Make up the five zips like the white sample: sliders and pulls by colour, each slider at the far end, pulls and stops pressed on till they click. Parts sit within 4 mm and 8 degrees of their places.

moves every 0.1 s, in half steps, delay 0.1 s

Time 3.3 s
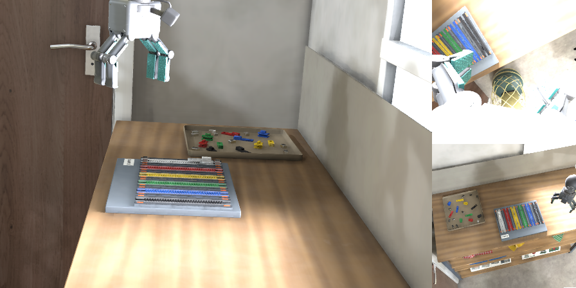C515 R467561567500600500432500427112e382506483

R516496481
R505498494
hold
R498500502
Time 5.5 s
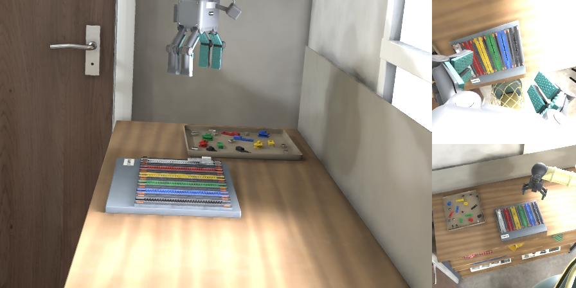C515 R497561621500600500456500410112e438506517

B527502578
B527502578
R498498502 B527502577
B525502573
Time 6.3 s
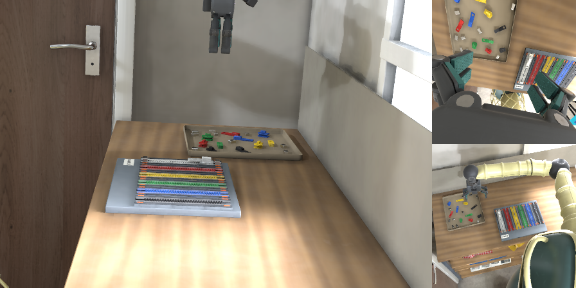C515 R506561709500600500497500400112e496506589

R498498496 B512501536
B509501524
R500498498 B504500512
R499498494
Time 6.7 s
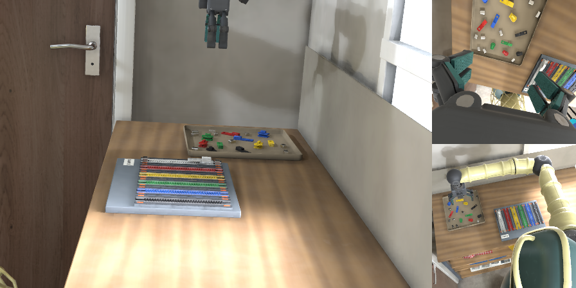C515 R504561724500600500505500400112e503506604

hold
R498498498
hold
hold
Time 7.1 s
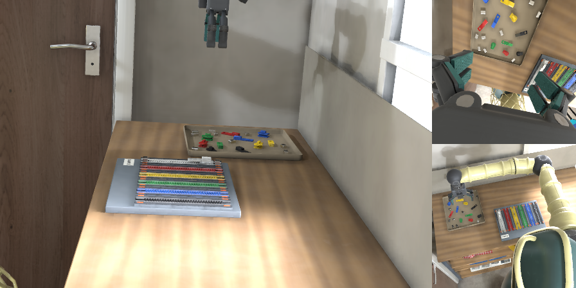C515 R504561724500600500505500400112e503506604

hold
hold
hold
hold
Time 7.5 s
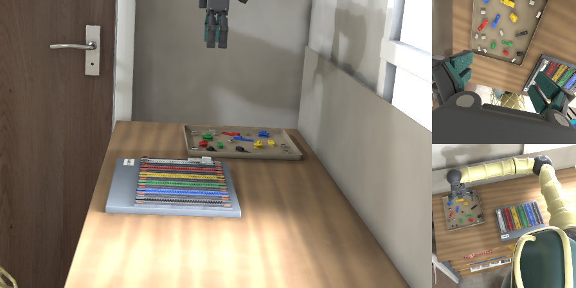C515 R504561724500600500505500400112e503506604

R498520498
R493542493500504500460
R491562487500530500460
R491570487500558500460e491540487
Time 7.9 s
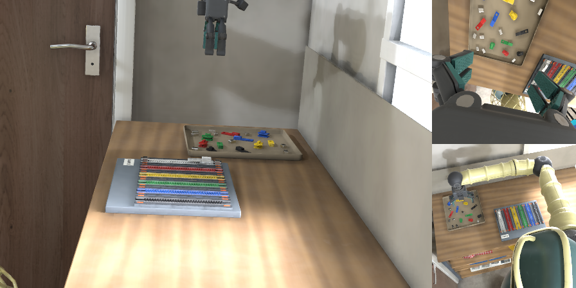C515 R503571722500600500490500401085e502509602

R491574489500582500460e489548487
R493570489502594500460e489544487
R493566489502600500460e487546487
R491566489500602500500e487544489
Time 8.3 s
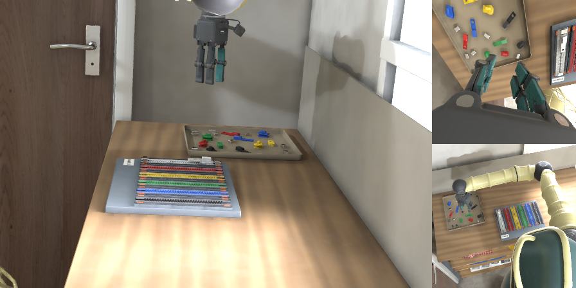C515 R502584720500600500435500424020e500519600

R491568491500602500500e485546491
R493568493502602500500e483548491
R493568493502602500500e483548491
R493570491500596500500e481548494
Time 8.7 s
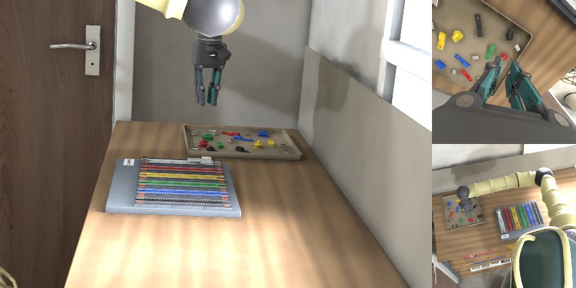C515 R500601717500600500400500500018e497529598

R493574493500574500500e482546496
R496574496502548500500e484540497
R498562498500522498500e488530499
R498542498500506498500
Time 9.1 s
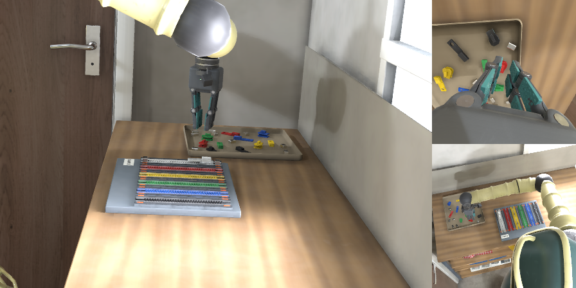C515 R499615716500600500405500530018e493538598

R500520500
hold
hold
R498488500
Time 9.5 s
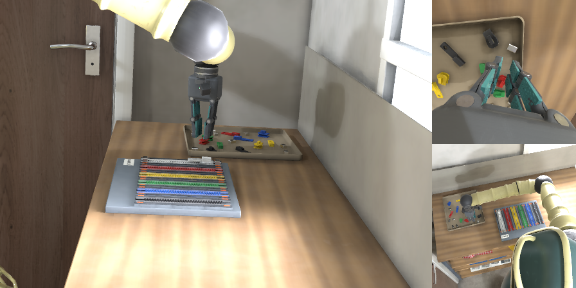C515 R499617716500600500405500530018e493538598

R498478502500502500500
R499480516500514500500
R499490530500524502500
R499500534500522500500
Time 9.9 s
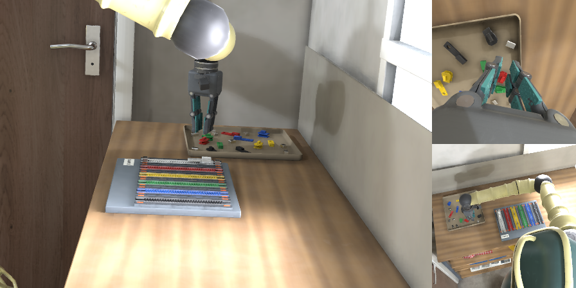C515 R499614719500600500408500539018e493538601

R501508530500514500500
R500516518
R499520510e493516511
R498514504
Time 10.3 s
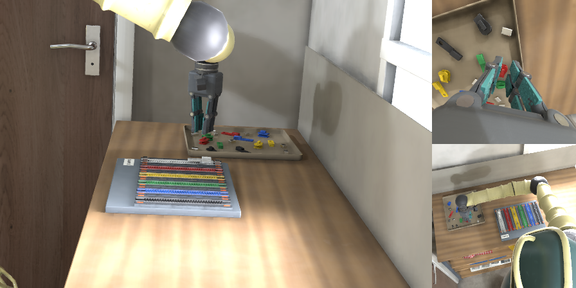C515 R499617724500600500410500544018e492540605

hold
hold
hold
R500510498500504500500
R500520498500506500500
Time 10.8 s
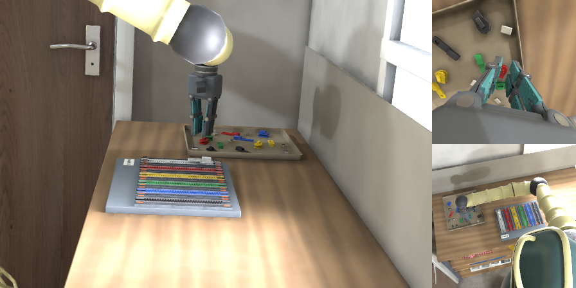C515 R499619724500600500411500546018e492541606

R498522500
R498518502
R500514502
R500508500
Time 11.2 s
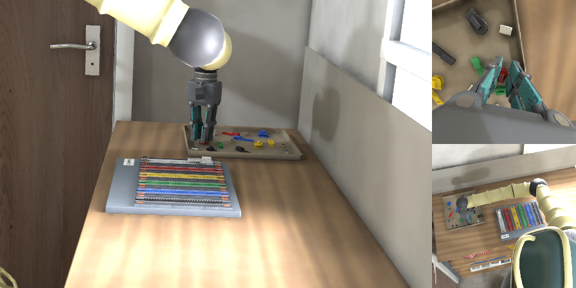C515 R499622724500600500412500547019e491543606

R500508500
hold
R500508500500500500490
R500508500500500500490
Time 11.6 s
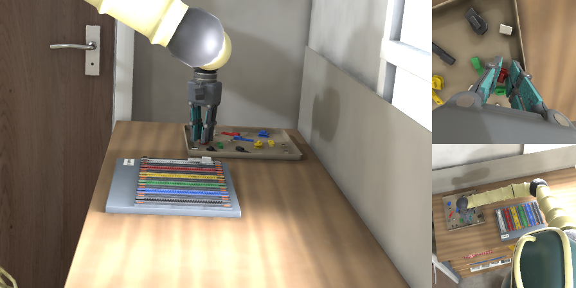C515 R499622724500600500412500547019e491543606

R500508500500500500490
R500508500498500500489
hold
hold
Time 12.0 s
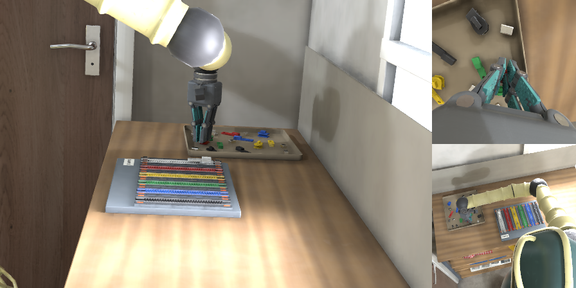C515 R499622724501600500412501547006e491542606

R496508500500500502500
hold
hold
R496488500
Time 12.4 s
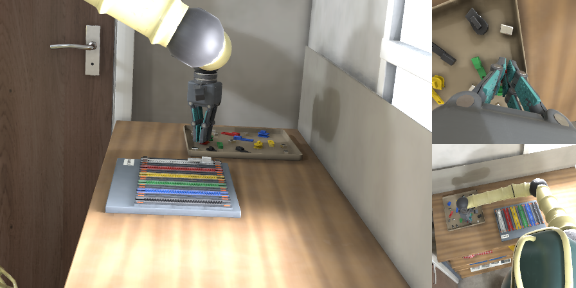C515 R499622724500600500412500547006e491543606

R496468496
R488450481500506500500e506484473
R472446458500512500500e502488452
R454458430500526500500e496492426
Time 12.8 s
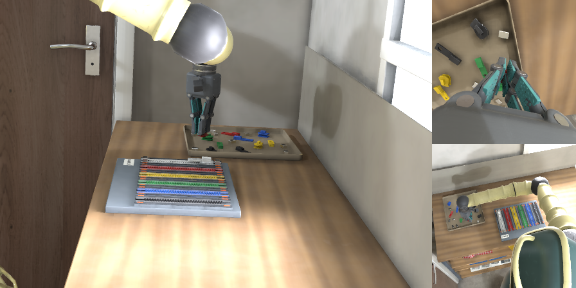C515 R495612718501600501415500552006e492540600

R442472409500542500500e488494409
R433486395500552502500e481494397
R426494390498554502500e475496394
R426498388498556502500e469496394
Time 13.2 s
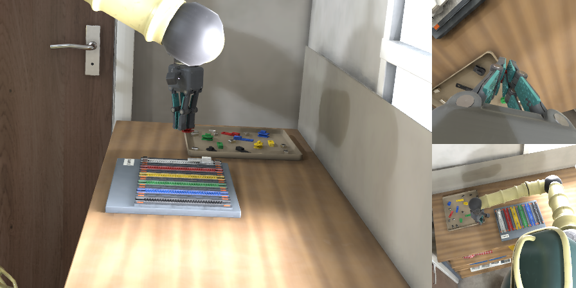C515 R481609695501600501440500580006e489538579

R426500390500556502500e467490394
R426502388500556502500e463484395
R426502388498554502500e461480397
R426504390498552502500e459472401
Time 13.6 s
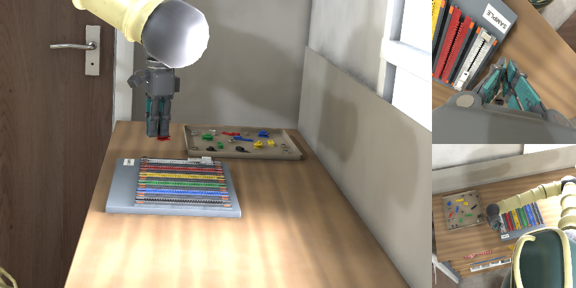C515 R467609674501600501472500596006e481535556

R429506396498548502500e460468405
R440508409500530502500e461466419
R452512426500514502500
R468516451
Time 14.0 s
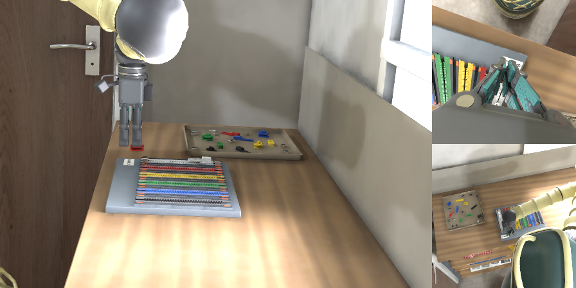C515 R453611653500600500497500600006e473528538

R482518471
R491512489
hold
hold
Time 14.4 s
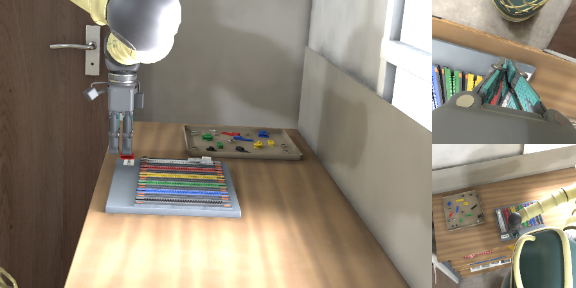C515 R452613650500600500497500600006e471527535

hold
R502502496
R503508492500498500500
R501518494
R500526498
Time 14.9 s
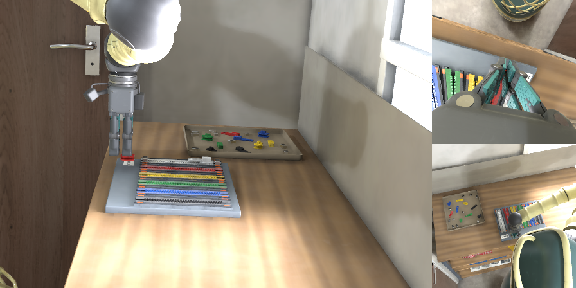C515 R452615649500600500496500600006e471526535

R498524500
R500516502
R500510502
R502504500
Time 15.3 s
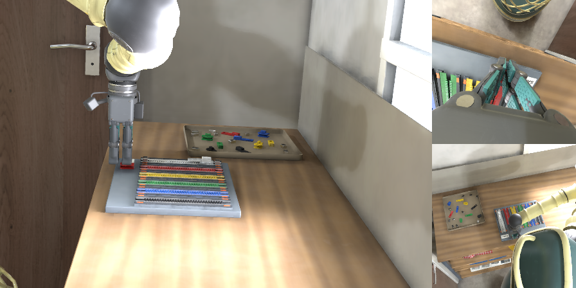C515 R452619649500600500496500600006e471528535

R512502501
R528502502
R548502502e500496500
R564502503
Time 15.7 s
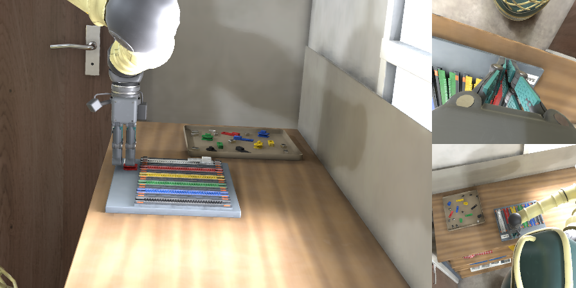C515 R456619649500600500496500600006e471527535

R574502502
R579502503
R579502503
R579500503
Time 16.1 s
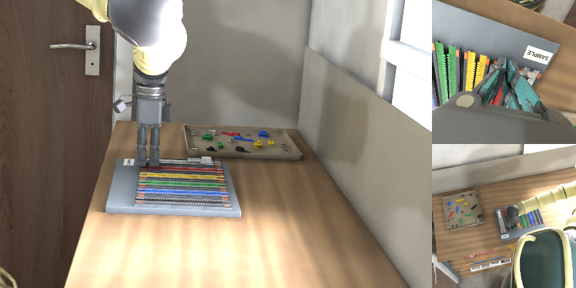C515 R474619650500600500496500600006e473524536

R579500503e507498507
R579500503e505504510
R573498504
R566498502
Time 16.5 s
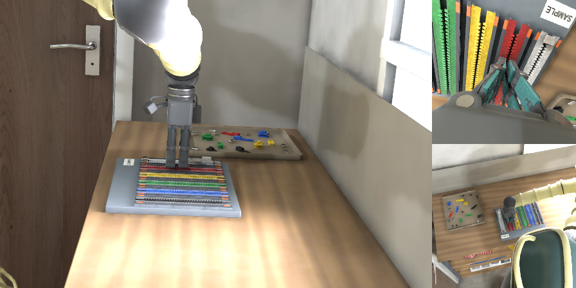C515 R489619651499600501496499600006e474524538

R552498502498500498500
R534498501
R516498501
hold
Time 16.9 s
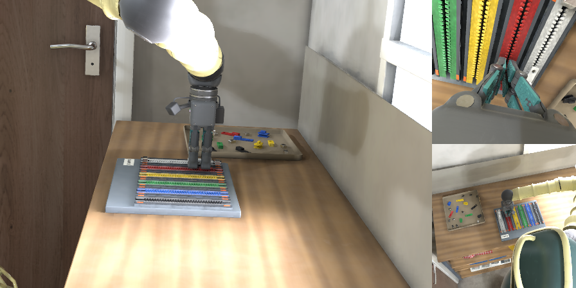C515 R499619651500600500496500600006e476524540

hold
R500498500500500498514
R500498500500500500512
hold
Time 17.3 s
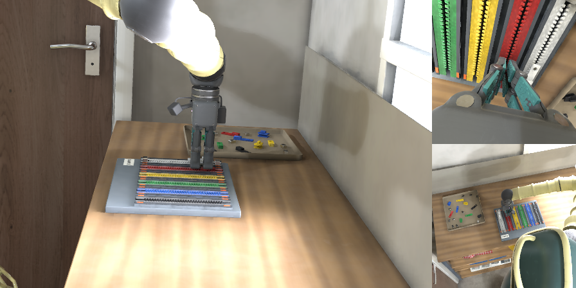C515 R499619651500600500496500600018e476523540

hold
R498496502
R500480504
R505464512
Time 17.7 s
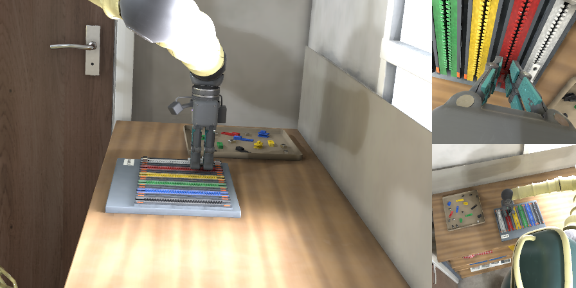C515 R499616651500600500496500600018e476523539

R519460536500490500500e514508523
R534466565500478500500e527524552
R548476596500458500500e539532581
R560484613500440498500e545534605
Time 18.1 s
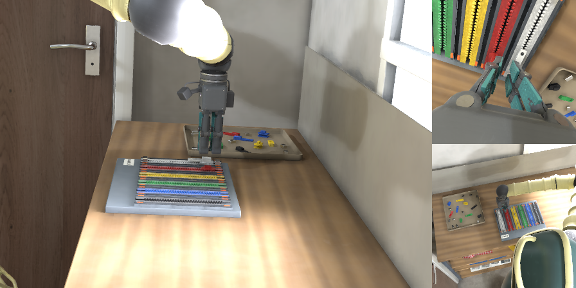C515 R506610664500600500479499598018e481526550

R563492621498432498500e546534616
R563496621498430498500e542528621
R565498621500430498500e539520623
R565500623500430498500e533512626
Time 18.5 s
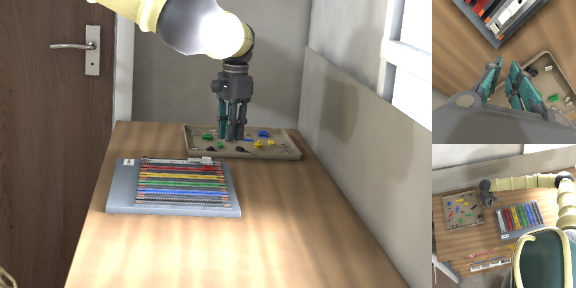C515 R522609693500600500428500570018e490532575

R565506621500430498500e527510628
R560512617500436498500e521506627
R553520600502456498500e512508611
R541528579502478498500e502512590
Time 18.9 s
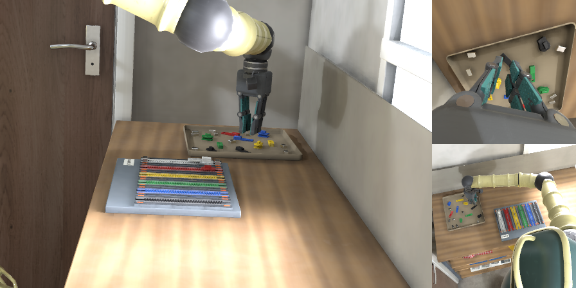C515 R534613716499600500407499537018e495534603

R526534546
R512532523
R504520506
R500506500
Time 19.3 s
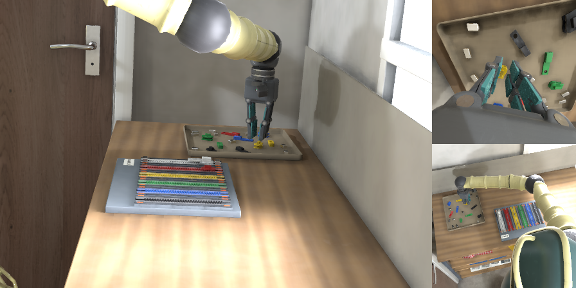C515 R537618721500600500407500536018e494536612

hold
hold
R502508500500496500500
R504516500500492500500
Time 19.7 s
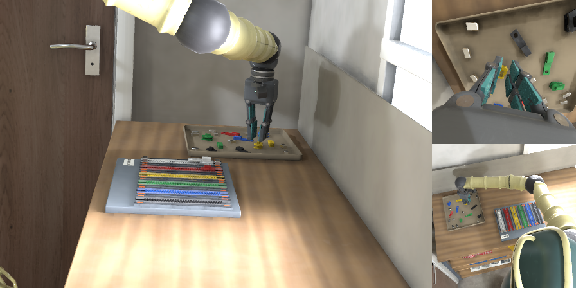C515 R537618721500600500406500535018e494536612

R502518500500494500500
R500516500
R498512502
R498508502
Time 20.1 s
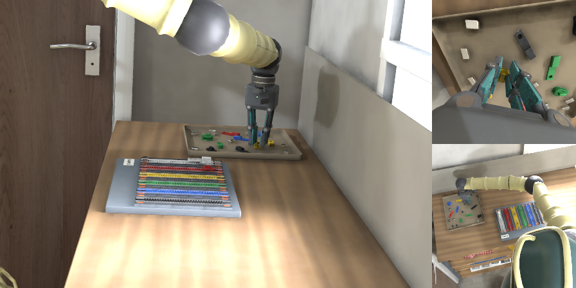C515 R537622721500600500405500532018e494537612

hold
hold
R500504500500500500482
hold
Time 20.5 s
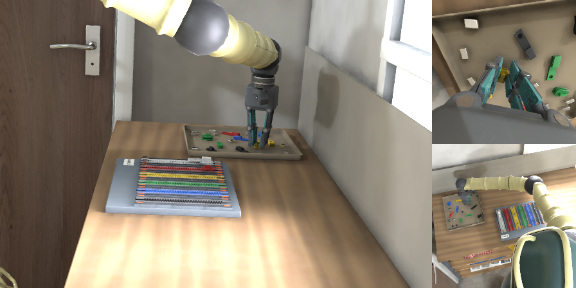C515 R537622721500600500405500532018e494538612

hold
R498504500
hold
hold
R498484500
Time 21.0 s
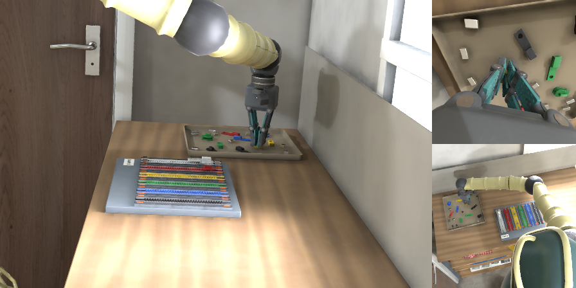C515 R537622721500600501405500532006e494538612

R494462497
R480448480500504500500e507484463
R460448457500510500500e503488438
R434462433500522500500e496492412
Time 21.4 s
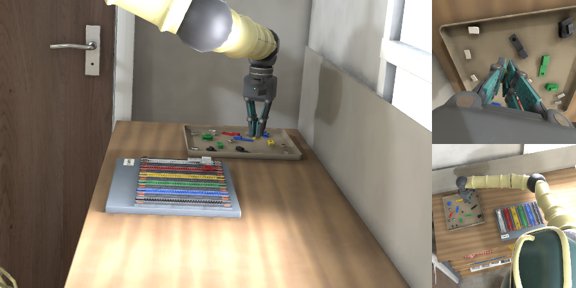C515 R531612715501600501407501537006e495535604

R417474417500534502500e489494395
R408488406500542502500e482498389
R405494402498546502500e477498390
R401500402498546504500e473496394
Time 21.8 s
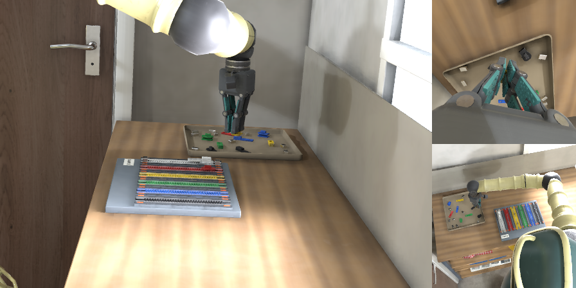C515 R512609695501600500423501564006e491534581

R401502404500546504500e469492396
R403502402500546502500e465488399
R403500402498548502500e464482403
R401500402498548502500e462478405
